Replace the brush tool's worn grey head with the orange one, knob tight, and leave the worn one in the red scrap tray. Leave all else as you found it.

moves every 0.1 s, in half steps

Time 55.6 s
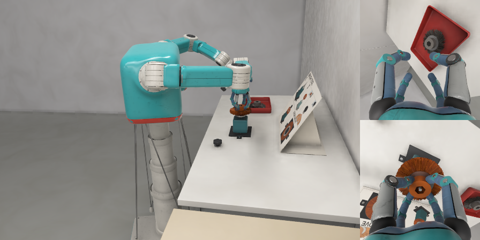C522 R568638621500600500560500580034t500477622i524500622m500524622r477500622e552578551 L590633703565575513470540414054t500534623i533500623m500466623r466500623e511574750

R498522500t500523487i466500478m501466478r533500479
R498512500t500508497i487500495m500487495r513500495
Rt500499500i501500500m500501500r499500500
Rt500498500i502500500m500502500r498500500
R498500500500500502500t500497500i503500500m500503500r498500500
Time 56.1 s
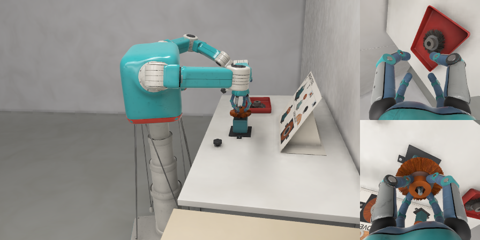C522 R568640621501600500560500580038t500474622i526500623m500526623r474500622e552580551 L589633703565575513470541414054t500534623i533500623m500466623r466500623e511574750

R498500500t500497500i503500500m500503500r497500500
Rt500493500i507500500m500507500r493500500
Rt500495501r494500501
Rt500496501r495500501
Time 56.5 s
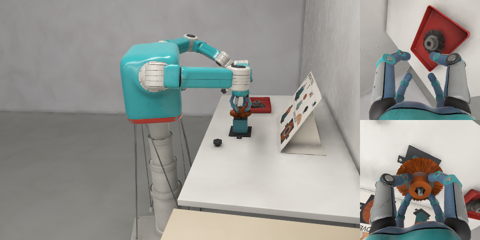C522 R568640621500600500560500580050t500468622i532500623m500531623r469500622e552580551 L590633703564575513470541414054t500534623i533500623m500466623r466500623e511574750

R498486500t500493501i507500501m500507501r492500501
R498462500
R490442491r495500500
R475440475
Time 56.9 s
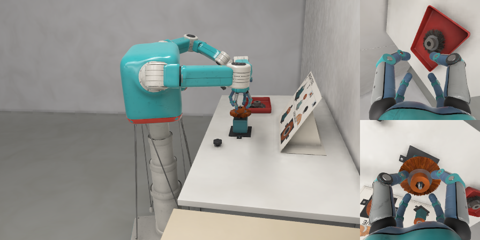C522 R567634620500600500560500580062t500462623i538500623m500538623r462500623e552576550 L590633703564575513470540414054t500534623i533500623m500466623r466500623e511574750

R454456455
R434480436
R422500423500500500500
R420512421
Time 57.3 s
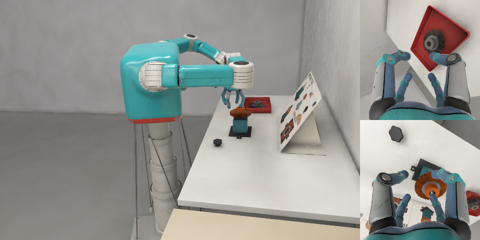C522 R555629608500600500560500580063t500462623i538500624m500538624r462500623e552574535 L590633703565575513470540414054t500534623i533500623m500466623r466500623e511574750

R422528425
R428546432
R437564438
R445578447
